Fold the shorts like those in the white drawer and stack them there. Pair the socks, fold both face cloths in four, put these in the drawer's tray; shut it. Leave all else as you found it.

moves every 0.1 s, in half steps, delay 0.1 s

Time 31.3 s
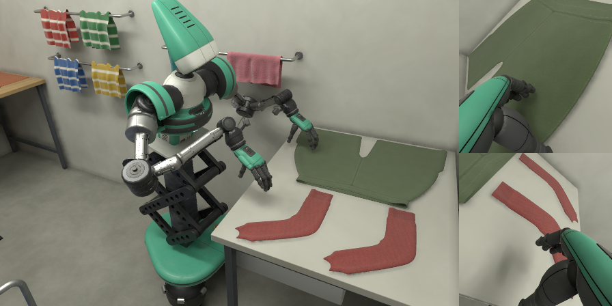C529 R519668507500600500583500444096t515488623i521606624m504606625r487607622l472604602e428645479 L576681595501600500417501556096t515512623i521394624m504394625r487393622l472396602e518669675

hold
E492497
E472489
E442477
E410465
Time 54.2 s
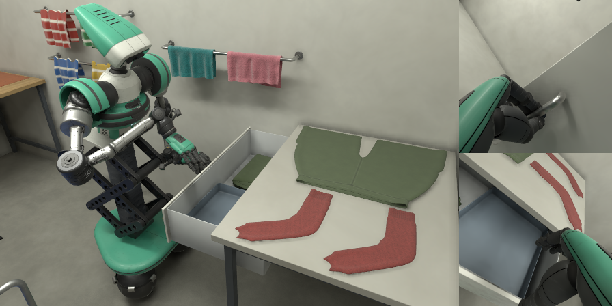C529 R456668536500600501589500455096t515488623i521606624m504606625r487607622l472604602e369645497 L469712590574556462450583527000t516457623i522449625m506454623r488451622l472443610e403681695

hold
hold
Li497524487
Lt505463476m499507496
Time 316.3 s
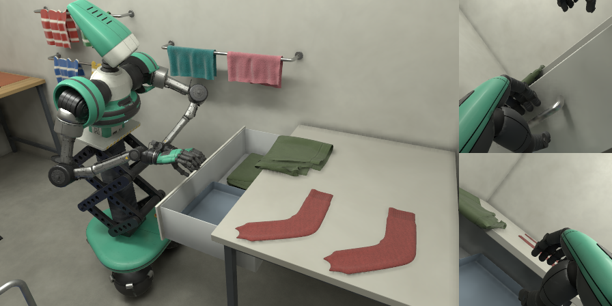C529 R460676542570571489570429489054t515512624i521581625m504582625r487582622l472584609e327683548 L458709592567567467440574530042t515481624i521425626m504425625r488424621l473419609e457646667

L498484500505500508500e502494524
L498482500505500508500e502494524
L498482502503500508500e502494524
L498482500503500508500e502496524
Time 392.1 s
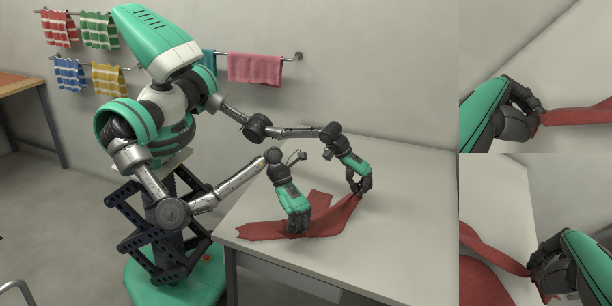C529 R545669450501600499555498417000t512550619i522554624m504560626r487552622l472554610e456654446 L601671491502600499411502545000t512450619i522442625m504440626r488448622l473447609e523645563

B472500500
B488500500
hold
hold
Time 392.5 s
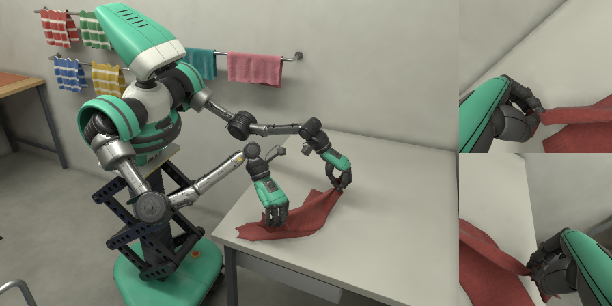C529 R533668456501600499555498417000t512550619i522554624m504560626r487552622l472554610e444654451 L589670497502600499411503545000t512450619i522442625m504440626r488448622l473447609e511645568

hold
hold
hold
hold
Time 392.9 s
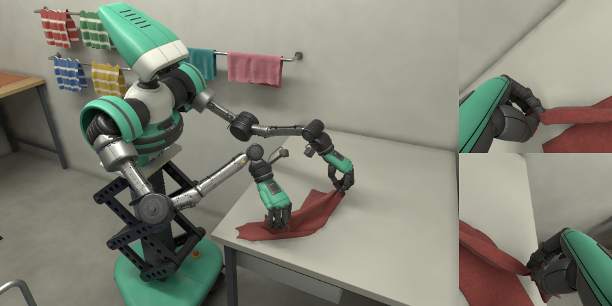C529 R535669455501600499555499417000t512550619i522554624m504560626r487552622l472554610e445654451 L590671497502600499411502545000t512450619i522442625m504440626r488448622l473447609e512645568

hold
hold
hold
R493500504 L493500504
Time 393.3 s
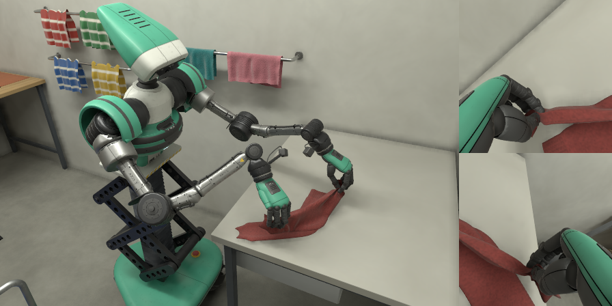C529 R534669455501600499555499417000t512550619i522554624m504560626r487552622l472554610e445654451 L590671497502600499411502545000t512450619i522442625m504440626r488448622l473447609e511645568

R488504508 L487504506500502500500e501508515
R481510511500502500500 L484510508e501512524
R478512513 L479514508500504500500e500514527
R476514514500502500500 L478516509
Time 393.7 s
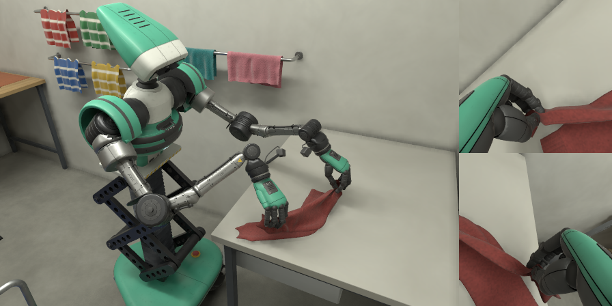C529 R532670456501600499555499416000t512550619i522554624m504560626r487552622l472554610e443655451 L588672498502600499411502546000t512450619i522442625m504440626r488448622l473447609e511647571

R476512514500504500500 L478514509500504500500
R478514513 L478514509
R477516511500502500500 L479514508498504501500
R477516511500502500500 L481516507
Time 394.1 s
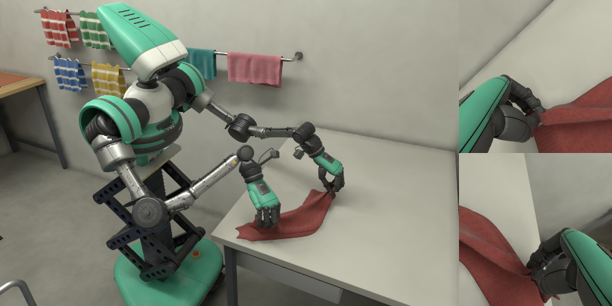C529 R527673459501600499553498415000t512550619i522555625m504560626r487552622l472554610e440658451 L583676499502600499412502548000t512450619i522442625m504440626r488448622l473447609e510651576

R477516511500502500500 L481516507501502502500
R479516512500504500500 L481516507501502502500
R478518511 L481518507
R478518511500502500500 L482520509500502500500
